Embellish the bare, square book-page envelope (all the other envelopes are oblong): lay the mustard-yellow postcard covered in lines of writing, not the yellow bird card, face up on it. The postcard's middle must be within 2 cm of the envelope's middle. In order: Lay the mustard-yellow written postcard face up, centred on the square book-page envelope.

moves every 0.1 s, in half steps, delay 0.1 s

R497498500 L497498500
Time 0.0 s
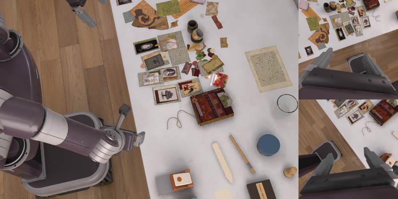C567 R460740324512590542597499475094e407638306 L436724424540590483471496404094e364629409

R506496508502504499500
R519494520503508495495
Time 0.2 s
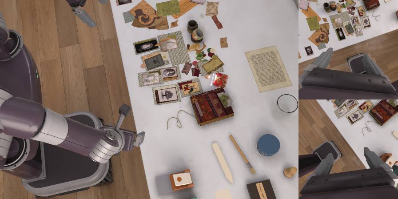C567 R461740325512590542596499474094e407638306 L435724424540590483471496404094e364629409

R535490539506512492500
R546486553508516491496
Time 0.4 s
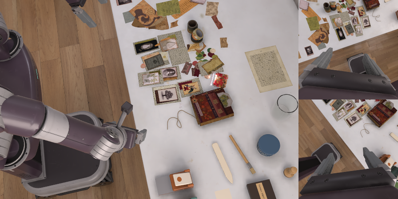C567 R465739328517589543595497470089e408638307 L435724423540590483471496404094e364629409

R556484565510518490500
R565484573511520488495
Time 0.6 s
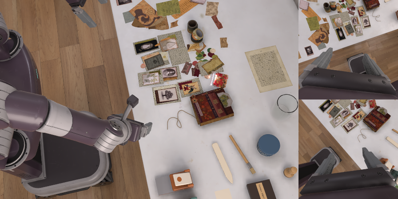C567 R471738335522587545593495463085e409639310 L436724423540590484471496404094e364629409

R570482579511522488500
R572482581513522487496
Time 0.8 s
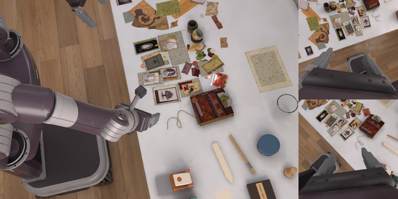C567 R478736343529584546590493456080e412641313 L436724423540590484471496404094e364629409

R570482582515522487500
R571482584517524486496
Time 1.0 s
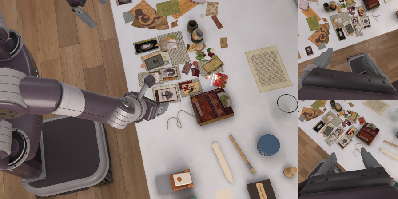C567 R486735352536580547585492449076e414643317 L436724424540590484471496404094e364629409

R572480581519524485500
R573480583519524485495
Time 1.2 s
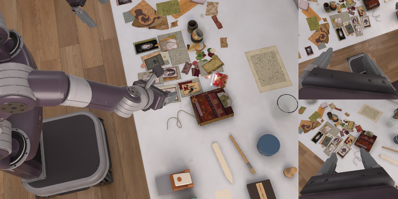C567 R494733361544575549580491441072e417645321 L436724424540590484471496404094e363629409

R572482581520522486500
R572484581520522486496
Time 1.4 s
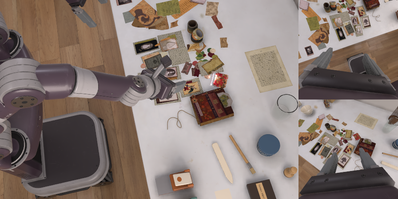C567 R502732370551570550575492434067e420649325 L435724424540590484471496404094e363629409

R573484580520520486500
R576484580520520486497
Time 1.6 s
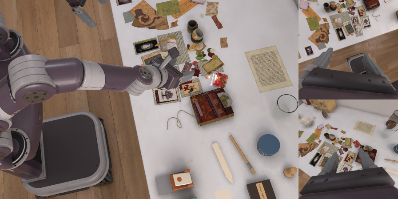C567 R509730378557564550570494428063e423654330 L435724424540590484471496404094e363629409

R576486580518518488500
R576488577517516486497
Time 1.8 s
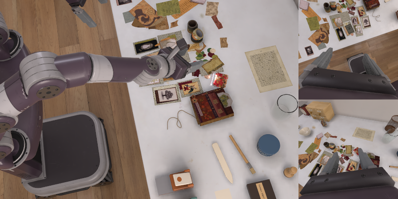C567 R518729387563559550564496424060e427659334 L435724424540590484471496404094e363629409

R570490569515514487500
R564492559517514489500
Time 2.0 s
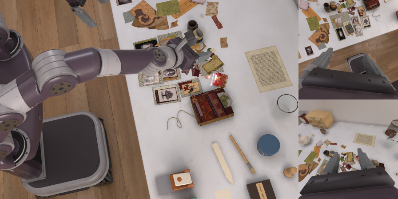C567 R525729394568554550561498420057e430666339 L436724424540590484471496404094e363629409

R550492545514512491500
R534492529509506492500
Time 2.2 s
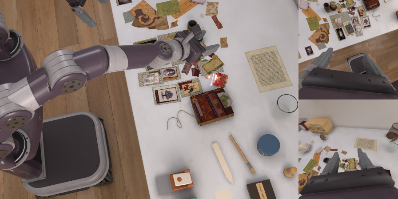C567 R531729399571550550557500418057e433672342 L436724424540590483471496404094e363629409

R521492516
R509496505503502497500
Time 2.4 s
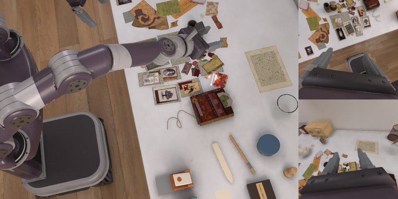C567 R533728401572548550556501417057e434674343 L435724424540590483471496404094e363629409

hold
hold
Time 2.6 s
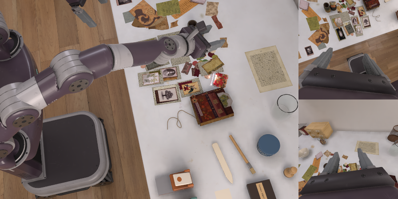C567 R533728402573547550556501417057e434675343 L435724424540590483471496404094e363629409

R499496498
hold
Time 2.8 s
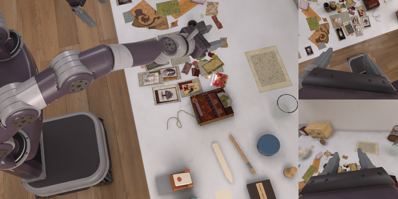C567 R533728402573547550556501417057e434675343 L435724424540590483471496404094e363629409

L499500498
R497506497e503506500 L499506498e503508500
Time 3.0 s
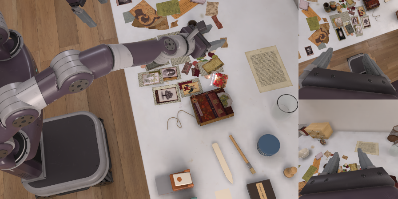C567 R533728402573547550556501417057e434675343 L435724424540590483471495405094e363629409

R497516497e503518500 L499516498e501518502
R499530498e501532502 L499528498e500532500
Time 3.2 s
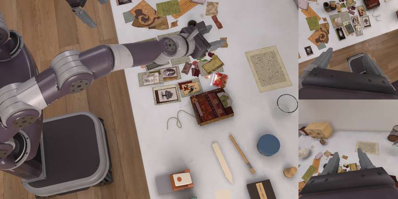C567 R533730402573547550556501417057e434677343 L435726424540590483471495405094e364630409

R499538498e501542502 L499538498e501540502
R497548500e500550500 L499548498e505544503
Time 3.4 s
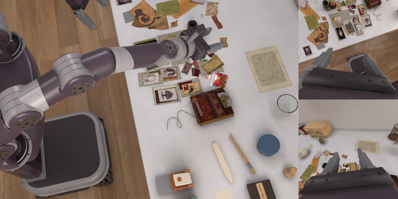C567 R534735402573547550556501417057e434681344 L436730424540590483471495405094e364635409

R497548500e500552500 L499550498e508544504
R496548498e500550500 L499548498e505544503
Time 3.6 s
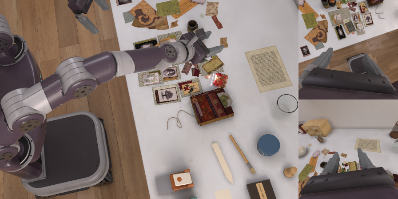C567 R533740402573547550556501417057e434686344 L436736424540590483471495404094e364639410

R497542497e500546500 L497542500e501544502
R497540497e502544499 L497542500e500544500
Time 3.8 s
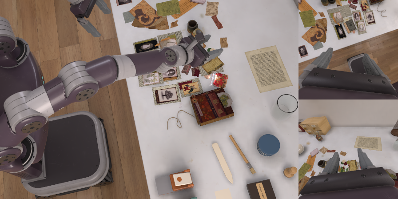C567 R533745402573547550556501417057e434691344 L436741424540590483471495405094e365644410

R499540498e503544500 L499540498e500544500
R499542498e501546502 L499542498e500544500
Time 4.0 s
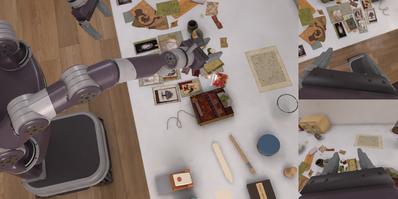C567 R533750402573547550556501417057e434696344 L436746424540590483471495404094e365649410

R499542498e500544500 L499542498e500544500
R497542497e500546500 L499544498e501544502
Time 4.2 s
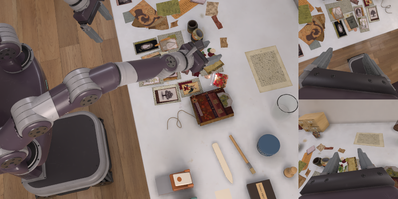C567 R534754402573547550556501417057e434701344 L436750424540590483471495404094e365654410

R496542498e500546500 L499542498e500544500
R497540500e500544500 L499542498e500544500
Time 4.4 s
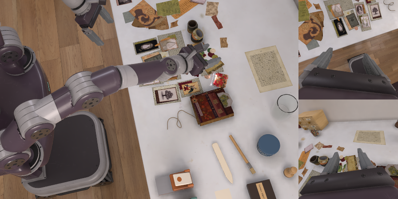C567 R533759402573547550556501417057e434706343 L436755424540590483471495404094e365658410

R497542500e501544502 L497542500e500544500
R499544498e503546500 L497542500e500544500
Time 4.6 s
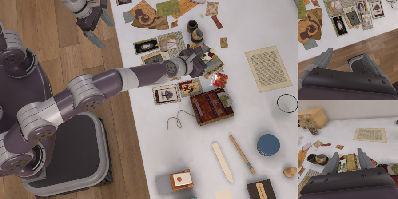C567 R533764402573547550556501417057e434710344 L436760424540590483471496405094e365663410

R499542498e502544499 L499540498e500544500
R497536497e500540500 L499538498e499544498
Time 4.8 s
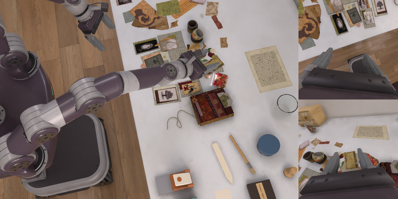C567 R533769402573547550556501417057e434715344 L436765424540590483471495404094e364668410

R499526498e500532500 L499528498e495540497
R499514498e500518500 L499514498e496524498
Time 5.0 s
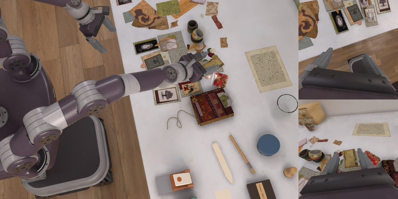C567 R534772402573547550556501417057e434718343 L435768424540590483471495405094e364672409

Re500506500
hold
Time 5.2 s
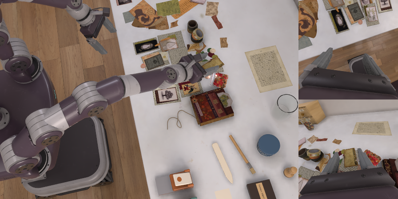C567 R533772402573547550556501417057e434719343 L436768424540590483471496404094e363673409

hold
hold
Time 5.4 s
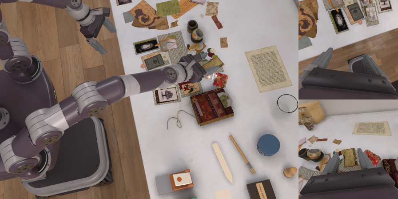C567 R533773402573547550556501417057e434719344 L436769424540590483471496405094e363673409

hold
R509498505
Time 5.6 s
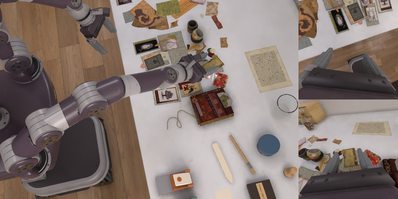C567 R534773402573547550556501417057e434719344 L436769424540590483471495405094e364673409

R521498513
R528500518502500499500
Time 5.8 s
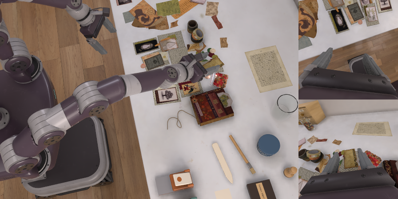C567 R536773403573547550556501417057e436720345 L436769424540590483471496404094e363673409

R529500520503500497500
R529502520e519560513 Le501500502
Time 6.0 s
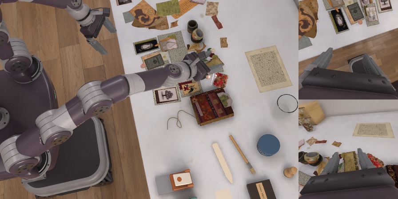C567 R539773405573546550556501417057e438724346 L436769424540590483471495405094e364672410

R529506520500500497500e515576511
R524518514
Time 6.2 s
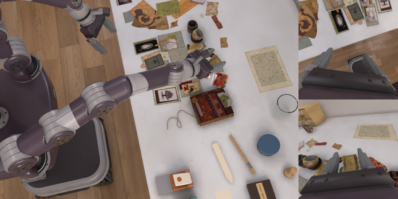C567 R541775407573546550556501417057e440731347 L435769424540590483471496405094e363673409

R518512509
R508518504
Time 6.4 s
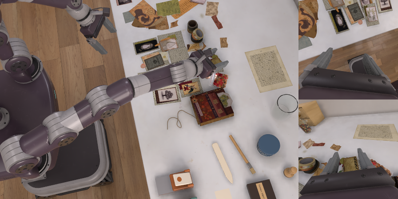C567 R544776408574546550556501417057e441737348 L436768424540590483471496404094e363673409

R503514500
R499508498
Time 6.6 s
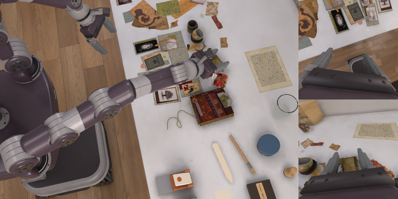C567 R544778408574545550556501417057e441740348 L436769424540590483471496404094e363673409

R497504500
hold
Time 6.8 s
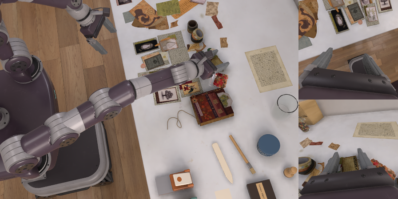C567 R544779408574545550556501417057e441740348 L436769424540590483471495404094e363673409

R499500498
R499498498500500500491
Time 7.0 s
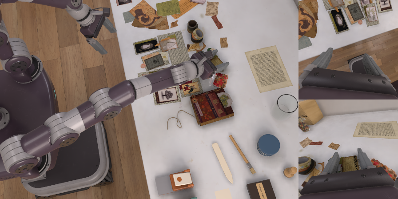C567 R544779409574545550556501417057e441741348 L436769424540590483471495404094e363673409

hold
hold
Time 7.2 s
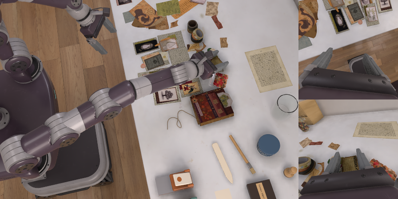C567 R544779409574545550556501417048e441741348 L436769424540590483471495405094e363673409

hold
hold
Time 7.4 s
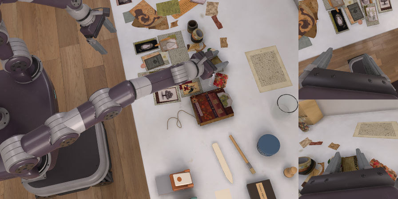C567 R544779409574545550556501417048e441741348 L436769424540590483471495405094e363673409

R497500497
hold
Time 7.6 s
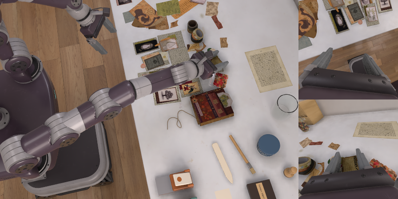C567 R544779409574545550556501417048e441741348 L436769424540590483471495405094e363673409

hold
R497500500
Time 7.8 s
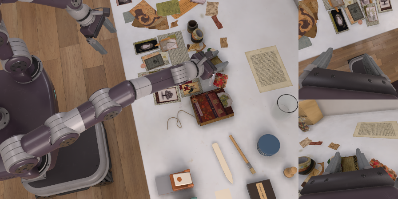C567 R544779409574545550556501417048e441741348 L436769424540590483471495405094e363673409

hold
hold
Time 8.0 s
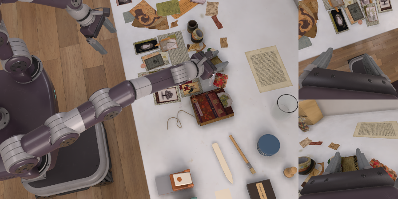C567 R544779409574545550556501417048e441741348 L436769424540590483471495405094e363673409

R497500497
hold
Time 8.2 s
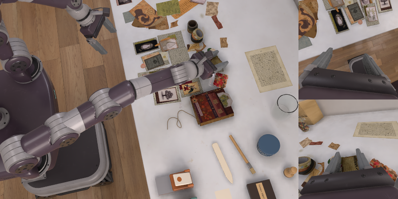C567 R544779409574545550556501417048e441741348 L436769424540590483471495405094e363673409

hold
hold
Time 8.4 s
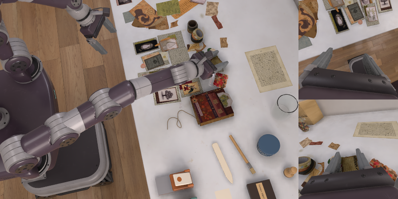C567 R544779409574545550556501417048e441741348 L436769424540590483471495405094e363673409

hold
hold
hold
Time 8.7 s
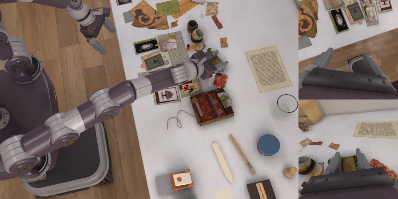C567 R544779409574545550556501417048e441741348 L436769424540590483471495405094e363673409

hold
hold
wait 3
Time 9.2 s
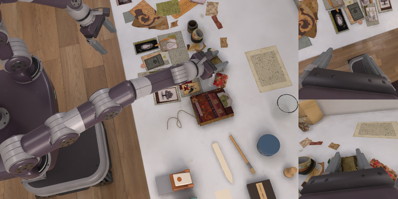C567 R544779409574545550556501417048e441741348 L436769424540590483471495405094e363673409

hold
hold
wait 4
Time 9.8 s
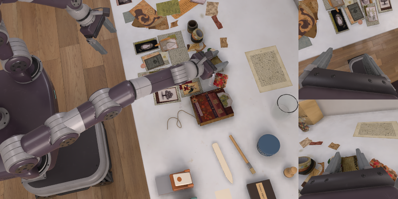C567 R544779409574545550556501417048e441741348 L436769424540590483471495405094e363673409

hold
hold
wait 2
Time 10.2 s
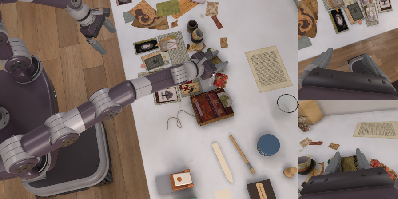C567 R544779409574545550556501417048e441741348 L436769424540590483471495405094e363673409

hold
hold
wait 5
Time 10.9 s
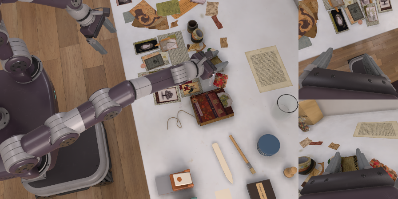C567 R544779409574545550556501417048e441741348 L436769424540590483471495405094e363673409

hold
hold
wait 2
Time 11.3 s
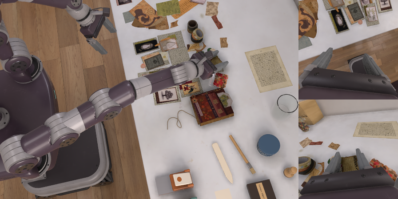C567 R544779409574545550556501417048e441741348 L436769424540590483471495405094e363673409

hold
hold
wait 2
